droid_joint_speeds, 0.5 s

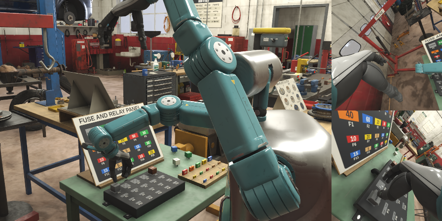R joints 104 14 -114 61 93 -109 160, 548 -225 86, 0 -2 -100, -44 -90 2, 34, tips 16 21 124, 23 70 125, 7 70 124. L joints 155 -20 -63 11 71 -108 32, 454 -18 608, 10 0 -100, -100 0 -10, 96, tips 15 12 123, 21 -106 124, 4 -106 125. Torso joints 295. Base. Camera 171 824 639, 18 -95 -25, -98 -19 2

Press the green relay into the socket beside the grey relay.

[0.29, 0.84, -0.23, 1.13, -0.40, 0.22, -0.24, 0.58, 0.000, -0.004, 0.000, 0.000, 0.006, 0.000, -0.001, 0.006, 0.000, 0.00, 0.00, 0.00, 0.00, 0.00, 0.00, 0.00, 0.00, 0.000, 0.000, 0.000, 0.000, 0.000, 0.000, 0.000, 0.000, 0.000, 0.000, 0.000, 0.000, 0.000]
